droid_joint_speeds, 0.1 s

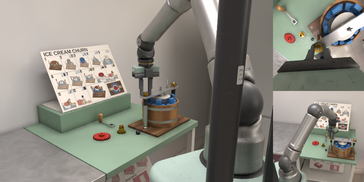R joints 18 36 18 93 -13 53 13, 593 -44 184, 0 0 -100, -13 -99 0, 27. Torso joints 573. Base. Camera -409 505 512, 86 -43 -27, -45 -89 -1

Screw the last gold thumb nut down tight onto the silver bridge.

[-0.36, -0.05, -0.52, 0.00, 0.38, -0.04, 1.77, 0.87, 0.000, 0.000, 0.000, 0.00]
